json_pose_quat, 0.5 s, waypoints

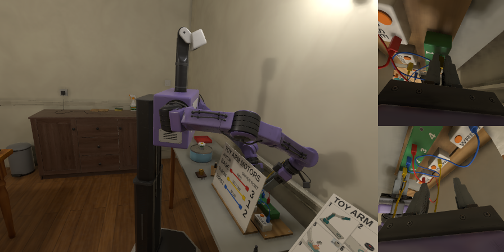R 506 -163 948, -50 20 -84, -36 -93 0, 50. L 495 -25 848, 23 -53 -81, 92 40 0, 11. Base. Camera 248 -1018 1442, -13 95 -28, 99 16 6
{"right": {"position": [0.506, -0.163, 0.948], "rotation": [0.053, -0.943, 0.178, 0.278], "gripper": 0.050}, "left": {"position": [0.495, -0.025, 0.848], "rotation": [0.257, 0.521, 0.797, -0.168], "gripper": 0.011}, "base": [0.000, 0.000, 0.000]}

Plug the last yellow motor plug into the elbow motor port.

{"left": {"position": [0.495, -0.024, 0.833], "rotation": [0.252, 0.521, 0.798, -0.166], "gripper": 0.000}}
